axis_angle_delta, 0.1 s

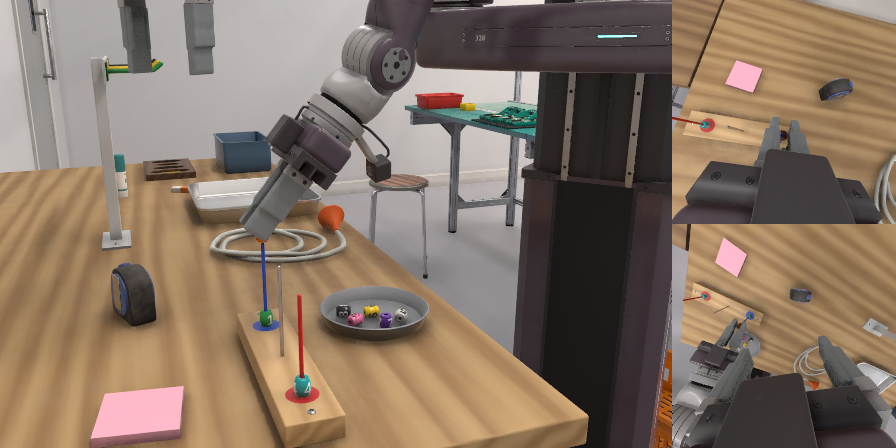R 452 -341 317, 0 0 -100, 0 -100 0, 94. L 453 -215 147, 51 -37 -77, -59 -81 0, 15. Camera 960 262 344, -78 -57 -28, -59 81 -1

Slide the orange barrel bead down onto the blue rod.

right position: 0.0 0.0 0.0; rotation: -0.75 -0.65 0.12 0.1
left position: 0.0 -0.1 -0.6; rotation: -0.79 -0.60 -0.11 0.1; gripper: 0.0
